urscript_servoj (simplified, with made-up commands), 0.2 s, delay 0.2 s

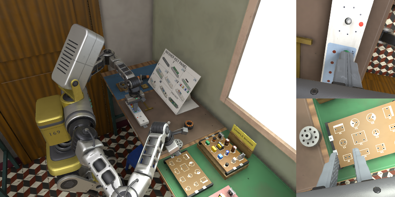R joints 70 77 -60 126 -107 83 47, 426 -311 134, 43 0 -90, 0 -100 0, 25. L joints 94 39 -101 117 -92 81 -8, 374 122 48, 1 0 -100, -100 -8 -1, 0. Torso joints 335. Base. Camera 88 -791 932, 29 71 -64, 93 -38 0
right: servoj([1.2160, 1.3355, -1.0553, 2.1924, -1.8671, 1.4536, 0.8290])
right: rq_move(196)
left: servoj([1.6321, 0.6832, -1.7570, 2.0373, -1.6023, 1.4183, -0.1398])
left: rq_move(255)
set_torso([0.335])
set_base([0.000, 0.000, 0.0000])

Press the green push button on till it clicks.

right: servoj([1.2213, 1.3325, -1.0523, 2.1898, -1.8623, 1.4609, 0.8275])
left: servoj([1.6312, 0.6899, -1.7563, 2.0411, -1.5954, 1.4193, -0.1435])
left: rq_move(245)
set_torso([0.333])
set_base([0.000, 0.000, -0.0004])
